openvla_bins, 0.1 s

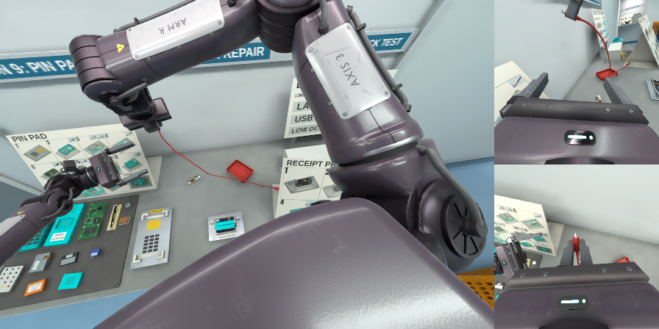R -294 -131 530, -27 2 96, 89 -38 26, 11. L -396 -22 592, 81 -45 39, 55 81 -20, 110. Base. Camera 691, 0 -56 -83

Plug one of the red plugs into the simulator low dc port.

117 129 121 133 118 119 0 128 128 128 128 128 128 255 128 128 128
